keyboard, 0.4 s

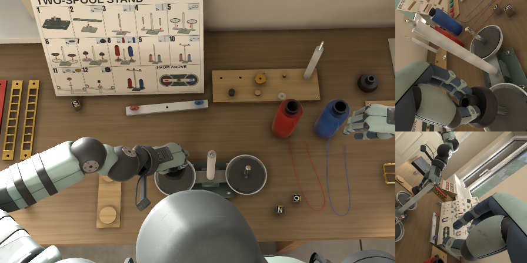R 306 863 312, -42 90 7, -89 -43 17, 7, tips 13 25 104, 13 53 106, 6 36 62, -9 33 55. L -67 1030 290, -1 100 6, -89 2 -45, 17, tips 13 -25 104, 18 -52 105, 4 -55 105, -10 -48 102. Base. Camera 1935, -1 94 35, 100 1 0

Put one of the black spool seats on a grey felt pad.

L> f18 x15
